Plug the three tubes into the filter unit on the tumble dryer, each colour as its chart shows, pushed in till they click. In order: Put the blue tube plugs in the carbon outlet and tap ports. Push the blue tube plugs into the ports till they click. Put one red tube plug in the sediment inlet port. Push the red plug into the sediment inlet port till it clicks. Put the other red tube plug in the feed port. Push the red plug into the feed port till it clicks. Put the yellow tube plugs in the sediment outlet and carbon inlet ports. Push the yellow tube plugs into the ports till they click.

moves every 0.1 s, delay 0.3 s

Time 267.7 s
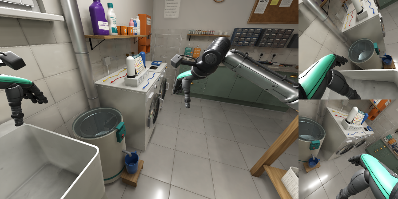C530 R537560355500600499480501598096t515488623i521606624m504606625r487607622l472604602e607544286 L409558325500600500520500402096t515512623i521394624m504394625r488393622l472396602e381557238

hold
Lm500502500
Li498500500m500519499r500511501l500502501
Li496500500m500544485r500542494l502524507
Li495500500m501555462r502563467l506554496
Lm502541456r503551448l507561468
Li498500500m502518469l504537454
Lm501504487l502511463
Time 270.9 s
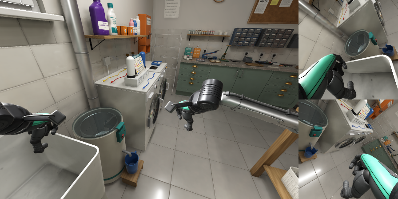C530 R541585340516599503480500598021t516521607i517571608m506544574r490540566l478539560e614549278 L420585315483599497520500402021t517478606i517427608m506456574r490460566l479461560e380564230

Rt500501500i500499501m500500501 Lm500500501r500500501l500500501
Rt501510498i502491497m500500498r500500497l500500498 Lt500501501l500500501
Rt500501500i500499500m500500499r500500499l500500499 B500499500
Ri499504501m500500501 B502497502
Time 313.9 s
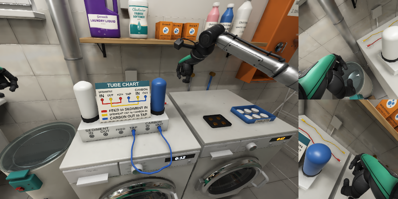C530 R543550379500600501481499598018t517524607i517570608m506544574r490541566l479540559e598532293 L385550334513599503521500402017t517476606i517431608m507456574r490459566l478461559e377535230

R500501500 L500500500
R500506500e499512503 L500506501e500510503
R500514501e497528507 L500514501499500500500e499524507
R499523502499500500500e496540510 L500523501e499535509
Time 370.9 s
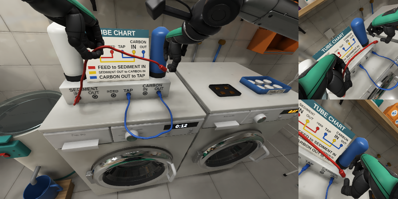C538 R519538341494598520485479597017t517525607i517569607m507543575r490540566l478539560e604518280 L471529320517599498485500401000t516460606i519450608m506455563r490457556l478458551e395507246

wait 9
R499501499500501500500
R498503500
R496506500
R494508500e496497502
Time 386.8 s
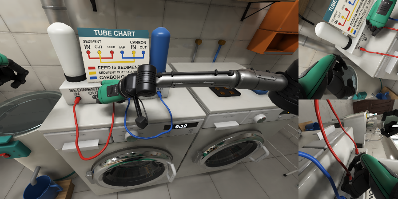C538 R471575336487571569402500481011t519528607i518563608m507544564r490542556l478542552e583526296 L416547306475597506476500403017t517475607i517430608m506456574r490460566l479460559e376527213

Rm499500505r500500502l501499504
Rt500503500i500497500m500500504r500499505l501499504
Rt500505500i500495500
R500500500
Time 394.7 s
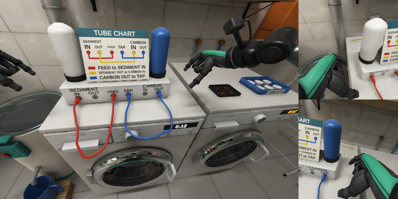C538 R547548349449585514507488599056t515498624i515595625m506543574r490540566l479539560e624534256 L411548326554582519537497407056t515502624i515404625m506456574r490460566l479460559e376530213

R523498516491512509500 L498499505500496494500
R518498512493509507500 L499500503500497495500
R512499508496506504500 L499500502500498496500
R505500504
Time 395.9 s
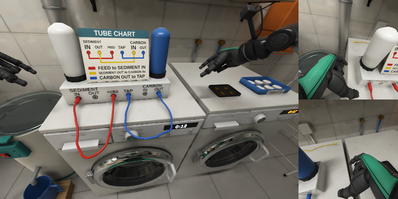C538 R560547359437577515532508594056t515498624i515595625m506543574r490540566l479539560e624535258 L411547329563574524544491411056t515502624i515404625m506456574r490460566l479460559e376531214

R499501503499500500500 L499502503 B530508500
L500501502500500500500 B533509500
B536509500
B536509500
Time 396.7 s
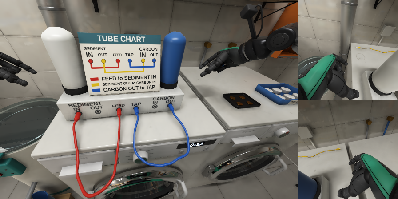C538 R560547359437577514532509594056t515498624i515595625m506543574r490540566l479539560e625534256 L411547329563574524544491411056t515502624i515404625m506456574r490460566l479460559e377531211

B513503500
hold
R501499498
hold
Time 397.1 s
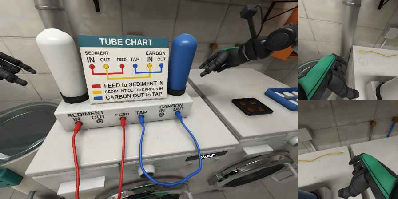C538 R560547359437577514532509594056t515498624i515595625m506543574r490540566l479539560e624534258 L411547329563574524544491411056t515502624i515404625m506456574r490460566l479460559e376531213

hold
hold
hold
hold
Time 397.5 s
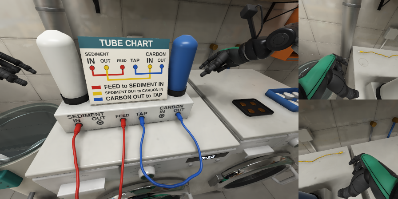C538 R560547359437577515532509594056t515498624i515595625m506543574r490540566l479539560e624534258 L411547329563574524544492411056t515502624i515404625m506456574r490460566l479460559e376531214

R500500500 L501499500
R496502504 L503502506
R491505510 L507505514
R484509518 L513509525
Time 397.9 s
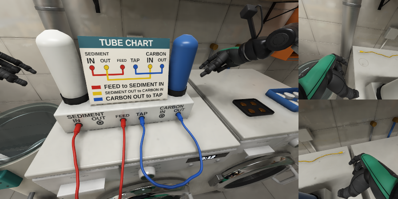C538 R560547359437577515532509594056t515498624i515595625m506543574r490540566l479539560e624534258 L411547329563574524544491411056t515502624i515404625m506456574r490460566l479460559e376531213

R479512524 L517511534
R475513529 L521514541
R473514531 L523515544
R472515531 L523515544e517496543
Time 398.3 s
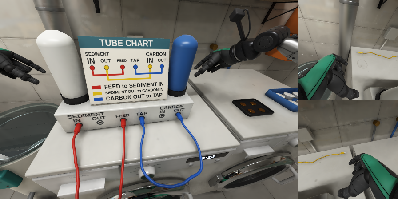C538 R554551366437577514532509594056t515498624i515595625m506543574r490540566l479539560e620535265 L416551338563574524544491411056t515502624i515404625m506456574r490460566l479460559e377530223

R473515531 L523515544e520497542
R474515531 L523514544e523499541
R477517532 L523516544e527503543
R481516534 L523517544e530505540
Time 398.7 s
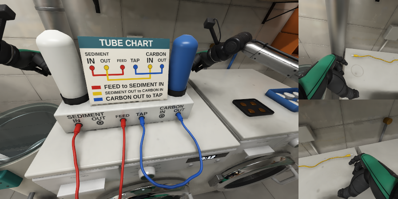C538 R541558380437577514532509594056t515498624i515595625m506543574r490540566l479539560e610536278 L427558359563574523544491411056t515502624i515404625m506456574r490460566l479460559e384529241

R486517534 L523518543e534508540
R490517534 L522518541e537510536
R493516533 L521516539e541511535
R495514529 L518514534e542511531
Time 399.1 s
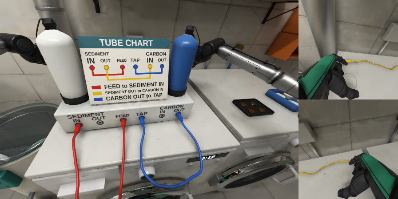C538 R534564393437577514532509594056t515498624i515595625m506543574r490540566l479539560e598538289 L435564375563574523544491411056t515502624i515404625m506456574r490460566l479460559e397531258

R496512524 L515512529e542510526
R497508517 L511508521
R498505510 L507506513
R499501505
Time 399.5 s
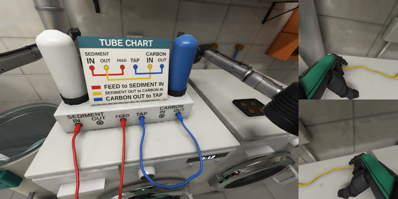C538 R531571406437577514532509594056t515498624i515595625m506543574r490540566l479539560e585540296 L444571391563574523544491411056t515502624i515404625m506456574r490460566l479460559e415535271

hold
hold
hold
hold
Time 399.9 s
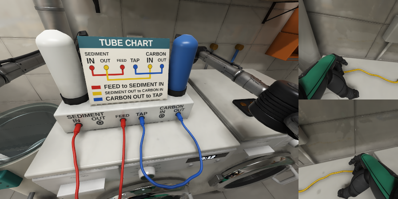C538 R531572408437577514532509594056t515498624i515595625m506543574r490540566l479539560e581541297 L445572393563574524544491411056t515502624i515404625m506456574r490460566l479460559e421537274

hold
R500498500
hold
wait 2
L501501500
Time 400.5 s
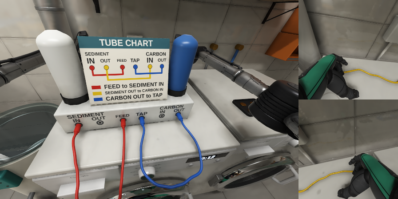C538 R531572408437577514532509594056t515498624i515595625m506543574r490540566l479539560e580540297 L445572393563574524544491411056t515502624i515404625m506456574r490460566l479460559e421537274

R500505498 L501505499
R500510497 L501510498
R500512498 L501511498
R500509499 L501509499
R500506500 L499504500
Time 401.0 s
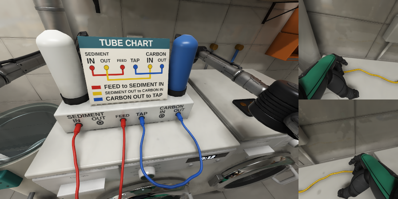C538 R531574408437577514532509594056t515498624i515595625m506543574r490540566l479539560e581541297 L445574393563574524544491411056t515502624i515404625m506456574r490460566l479460559e420538274

R500503499500499500500 L498501498500501500500
R502501493500495498500 L499500492500504501500
R506500485499490496500 L500500486500507501500
R508499478499488494500 L502500479500509501500
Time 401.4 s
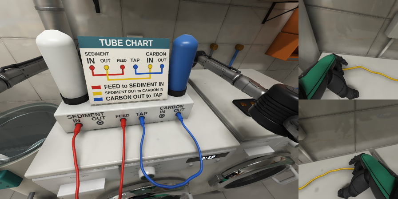C538 R531577407437577514532509594056t515498624i515595625m506543574r490540566l479539560e581543297 L445577393563574524544491411056t515502624i515404625m506456574r490460566l479460559e420539274

R509499475499487494500 L502500474499509501500
R509500473499487494500 L502500472499509501500
R509500473499487494500 L503500473499510501500
R508500477499488494500 L502500477500510501500
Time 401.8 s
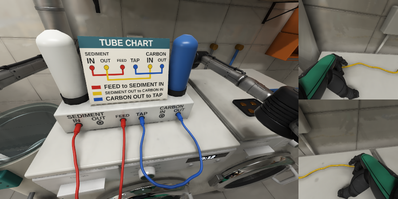C538 R534578399442581504517508598056t515498624i515595625m506543574r490540566l479539560e588543294 L446577384564575516534492406057t515502624i515404625m506456574r490460566l479460559e410539269

R507500482499489495500 L501500482500509500500
R504500490499492497500 L501500490499506500500
hold
hold
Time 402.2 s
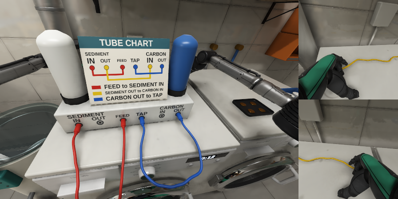C538 R537578389449586494501508600056t515498624i515596625m506543574r490540566l479539560e595543290 L446577374564576508521492403057t515502624i515404625m506456574r490460566l479460559e402540263

hold
hold
R499497500500500499500 L500497500500500501500
R500494501500499498500t500502500i500496501 L499494501500500502500t500497500i501503500
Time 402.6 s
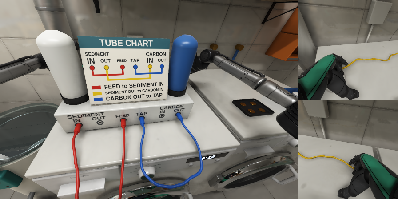C538 R538578388450586492498508600056t515498624i515596625m506543574r490540566l479539560e595543290 L446577374564576506519491402057t515502624i515404625m506456574r490460566l479460559e402541263

R501490503501498495500t500506499i500490494 L498490502500501505500t500493499i500508496
R503489505502498492500t501510493i500488488 L496488504500501508500t500490493i500512489
R507490508503497489500t500512486i500489484 L494489505500501512500t500488485i500513484
R510492510503496487500t501511484i501490488 L491493505499501515500t500489484i501511486
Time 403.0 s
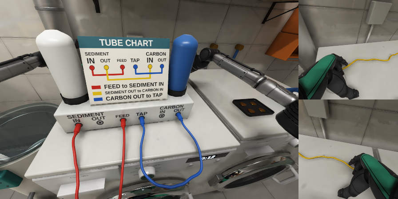C538 R538575389455589492496507600048t515503624i515587623m506543574r490540566l479539560e594542291 L446575374560580505519492402048t515497624i515411623m506456574r490460566l479460559e403539264

R512494510504496486500t501509488i502490494 L490496506499501516500t501491489i502510493
R513495511504495485500t501511494i501491498 L489497506499502517500t501489495i501508498
R513498510504495484500t500504498i500499499 L490498505500502517500t500497498i500501499
R510500508504496485500i500498500 L491501504500501516500t500499499i500502500
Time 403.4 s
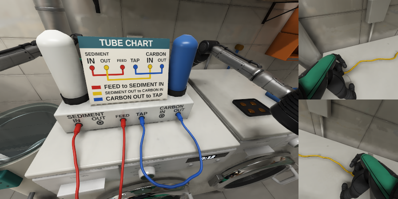C538 R542573393470595494492504600029t516516608i516575608m506543574r490540566l479539560e590538293 L442573376545589504519495402028t516484608i516425608m506456574r490460566l479460559e407534267

R507504506504496487500t500501500 L494505503500501515500t500499500i500502500e509492505
R504507504503497488500t500503500 L496507502499501513500t501497500e509493504
R502508501502498491500 L499507501499501509500t501497500
R500506500502498495500t501503499i501496498m500500499r500500499 L500505500500501506500i500502499
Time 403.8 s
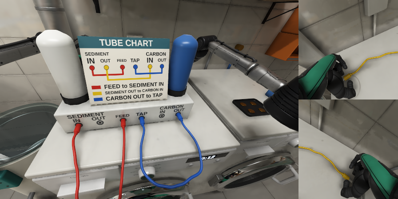C538 R548574397493600498486501599021t516521607i517570608m506543574r490540566l479539560e586536295 L437574378521598503517499401021t516479607i517430608m506456574r490460566l479460559e412530269

R500502499501499498500t501506498i502492497m500500497r500500497l500500497 L500503499t500496499i501505498m500500498r500500498l500500498
R500500499t500499500i500499500m501500500r499500500l501500500 Lt500501500i500501500m499500500r500499500l500501500
Rt500499501i499503502m500500501l500500501 Lt500499500i500498501m500500501r500500501
R500500500r500500502 Lt500501500r500500501l500500501
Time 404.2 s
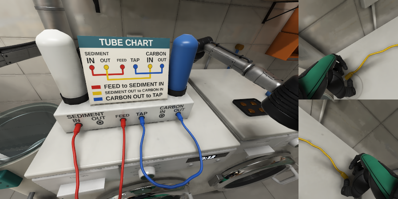C538 R548576397500600499484501599013t517526605i518565606m506543572r490540564l479539558e585536295 L436576378514599502516500401015t517475606i517433606m506456573r490460565l479460558e413529270

hold
Ri500501500
R499501500500503500500 L500501501500497500500
R499503500500510500500 L499503502500493500500
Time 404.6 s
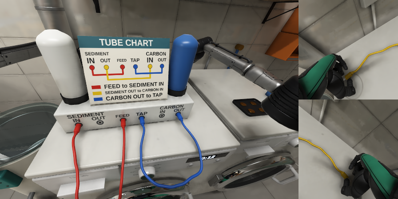C538 R548576397500600499484501599017t517524607i517569608m506543574r490540566l478539560e585536295 L436576378514599502516500401017t517476606i517431608m506456575r490460566l479461559e413529270

R499507500500514500500 L499506503500491500500
R499510500500516500500 L499509503500490500500
R498513500500512500500 L500511502500492500500
R499513500500506499500 L500512501
R500510500 L500509500
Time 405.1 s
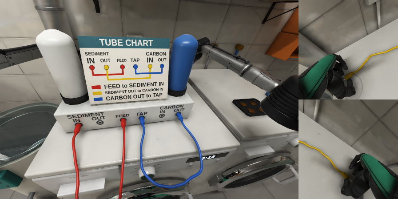C538 R548579397499600499502501600017t517524607i517570608m506543574r490540566l478539560e584537296 L436579380514599504528500404017t517476606i517430608m506456575r490460566l479461559e415530271

R500505500 L500504499
hold
R500501499
Rt501505500i501495500 Lt500496500i500505500
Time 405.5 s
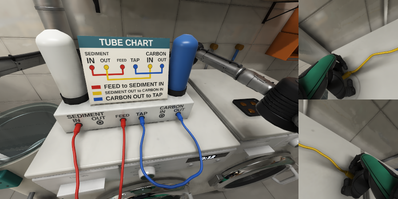C538 R548583397500600499507501600017t517524607i517570608m506543574r490540566l478539560e583538296 L436583380513599504531500405017t517476606i517430608m506456575r490460566l479461559e415531271

hold
Ri500495500 Lt500496500i500505500
Rt500502500i500495501 Lt501497500i501505500
Li501505500
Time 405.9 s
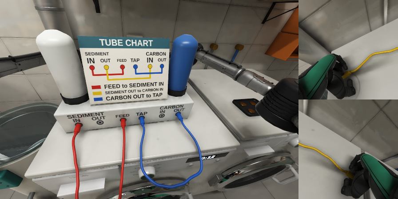C538 R548583397500600499507501600012t518528607i518566607m506543574r490540566l478539560e583538296 L436583380513599504531500405013t517473606i517434608m506456575r490460566l479461559e415531271

R501501500t500502500i501495500 Lt500498500i500505500
Rt500503500i501495500 Lt500497500i501505500
Rt500503500i501495500 Lt500497500i501505500
R500501499t500503500i500495501 L500500500t500496500i500503500
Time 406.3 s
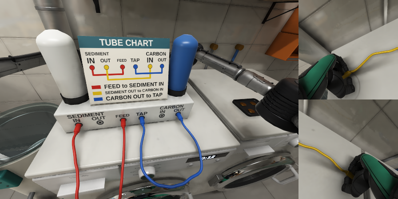C538 R548583397500600499507501600008t518530607i518562608m506543574r490540566l478539560e583539296 L436583380513599504531500405007t518470606i518439608m506456575r490460566l479461559e415531271

Rt500500499i500499499l501500499 Lt500499499i500502498m500500499
R500502499500500500500t500503497i500497497m500500498r500501498l501500498 L501501500t501496497i501505496m500500497r500500497l500500498
R500502500t501507496i501494496m500500497r500500497l501500497 Lt501493496i502507495l501500497
Rm500500497r500500497 Lm500500497r500500497
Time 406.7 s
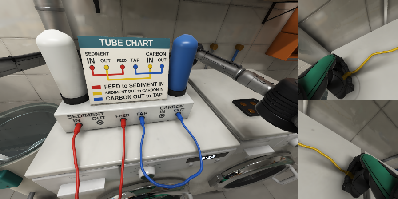C538 R548583397500600500507500600004t518532607i518558608m506543574r490540566l478539560e583539296 L436583380513599504531500405004t518468607i518442609m506456575r490460566l479461559e415531271

Rt500507498i501493498m500500497r500500497l500500497 L500500500i501508497m500500497r500500497l501499497
Rm500500497r500500497 L500501500m500500497r500500497
Rt500507497m500500497r500500497l500500498 Lm500500497r500500497l500500498
Rm500500497r500500497l501501498 Lm500500497r500500497l500500498
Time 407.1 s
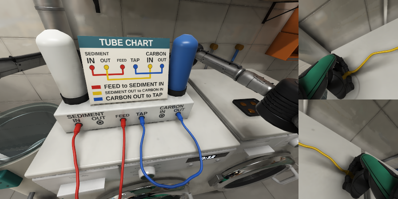C538 R548583397500600500507500600003t518533606i519558607m506543571r490540563l479539557e583539296 L436583380513599504531500405002t518467606i519442607m506456571r490460563l479461557e415531271

L500502500
Rm500500497r500501497l500501498 Lm500500497r500499497l500499498
hold
Lm500500497l500499498
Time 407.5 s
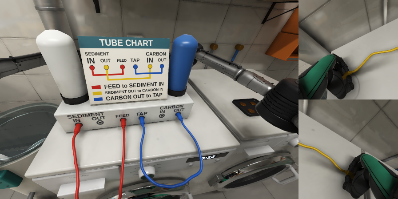C538 R548583397500600500507500600002t517533606i518558607m506544567r491540559l479540554e583539296 L436583380513599505531500405002t518466606i519442608m507456567r490460559l479460553e415531272

Rt501506497m500501498r499501499l500501498
Lm500499498r499499499l500499499
R500499500 L500500500
R500496500m500501499r500501499 L500496500
R499489499 L499489499r500498499
R498479497500499500500 L498479496
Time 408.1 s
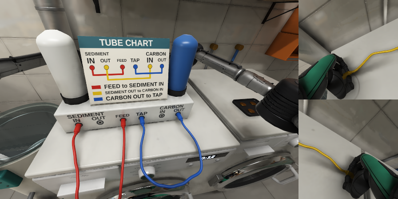C538 R548583397500600500507500600003t518533606i518558607m506545563r490541557l478542551e583539296 L436583380513599504531500405002t518466606i519442608m507455563r490458556l478458551e415531271

R496470493500497500500 L495471491500501500500
R492464489500496500500 L491465486500502501500
R488460485500495500500 L488461482500503501500
R486458483500493500500 L486459479499503501500e481480482
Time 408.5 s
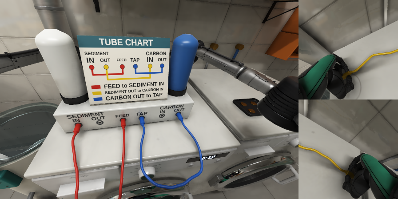C538 R547576396500600499505501600003t518533606i518558607m506545563r490542556l478542551e584536296 L435576378513599504530500405003t518466606i518442608m506455563r490457555l478458551e413528270

R487457482501493500500 L487458478500503501500e482478481
R489457481502493501500 L489456477501503501500e483481482
R491457480503494501500 L491457476503503502500e481486479
R493456479505494501500 L494456475505503502500e480487477
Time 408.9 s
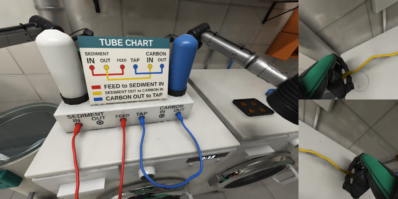C538 R542561390500600500497500600003t518533606i518558607m506545562r490542556l478542551e587530294 L430561371512599504527501404003t518466606i518442608m506455563r490457555l478458551e405520263

R496457478507494501500 L496457474506503503500e483486477
R498457478508494501500 L498456474507502503500e485485476
R500459476508495501500e516490489 L500458473507502502500
R501459474508496502500e517490487 L501459472507502502500
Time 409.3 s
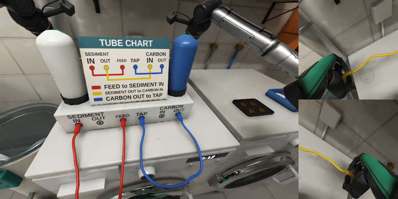C538 R538543382499600507488493599003t518533606i518558607m506545562r490542556l478542551e592525291 L427543362509599510523507403003t518466606i518442608m506455563r490457555l478458551e397515253

R503461471507497502500e517490486 L502461469507501502500
R505461468507498502500 L505461467507501502500
R507465466506499501500 L507466467506501501500
R507468469505500501500 L507469469505500501500
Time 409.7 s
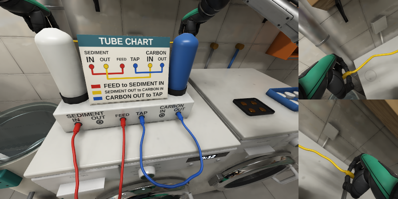C538 R539523371496598520482479596003t518533606i518558607m506545562r490542556l478542551e599521285 L427523349505597522520520404003t518466606i518442608m506455563r490457555l478458551e391510242

R505475475504500501500 L505473475504500501500
R503481482503500501500 L504481482503500501500
R502489490 L502489489502500500500t500495498i502509495
R501495496501500500500
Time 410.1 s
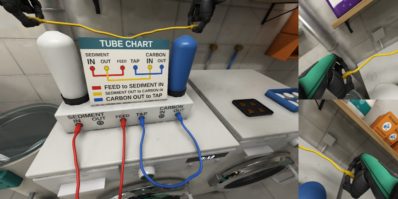C538 R541511360494596528481472594003t518533606i518558607m506545562r490542556l478542551e605519280 L429511337504595530519528406003t518466606i518442608m506455563r490457555l478458551e387508235

R500499499500500500500
hold
hold
hold
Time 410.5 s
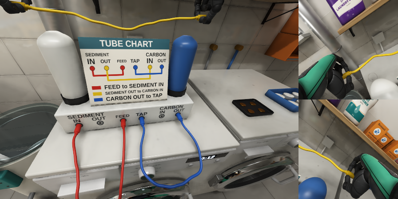C538 R541507356494595530482469593003t518533606i518558607m506545562r490542556l478542551e606519279 L429507334503595532519531407003t518467606i520442608m506455563r490457555l478458551e387508233

B495500500
B483500500
B468500500
B455500500
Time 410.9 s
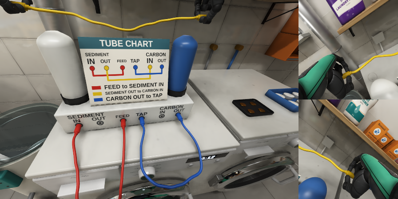C538 R541507356494595530482469593003t518533606i518558607m506545562r490542556l478542551e606519279 L430507334503595532519531407003t518467606i520442608m506455563r490457555l478458551e387508232

R502495493 B447500500
B445500500
B450500501
B461500501
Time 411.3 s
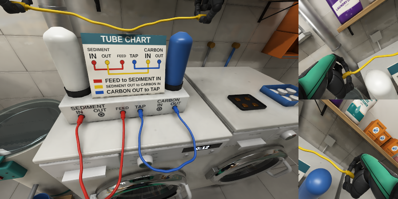C538 R541507356494595530482469593003t518533606i518558607m506545562r490542556l478542551e606519280 L430507334504595532519531407003t518467606i520442608m506455563r490457555l478458551e387508233

B476500500
hold
hold
hold
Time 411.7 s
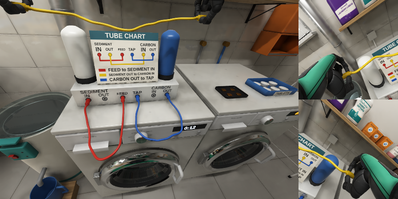C538 R541507356494595530482469593003t518533606i518558607m506545562r490542556l478542551e606519280 L429507334503595532519531407003t518467606i520442608m506455563r490457555l478458551e387508234

hold
hold
hold
Ri502492496r500501500
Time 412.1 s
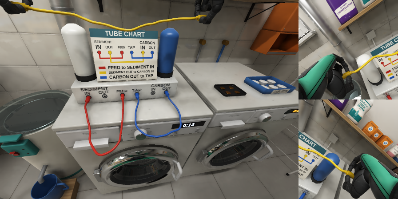C538 R541508356494595530482470594003t518533606i518558607m506545562r490542556l478542551e606519279 L429508334504595532519530407003t518467606i520442608m506455563r490457555l478458551e387508232

hold
hold
Lt501494497
Li500508496
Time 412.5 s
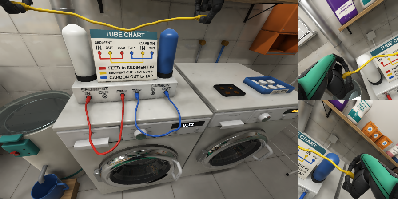C538 R541508356494595530482469593003t518533606i519558607m506545562r490543556l478542551e606519279 L430508334503595532519531407003t518467606i520442608m506455563r490457555l478458551e387508233

R501501495500500499500t501505498i500494497 L501501495499500502500t501495497i500507496
R503504489499501497500t501504498 L502504488497499504500t501496498i500506497
R506508478498502494500i500495497 L504508477495498507500
R508511468497502491500 L506511468493497511500
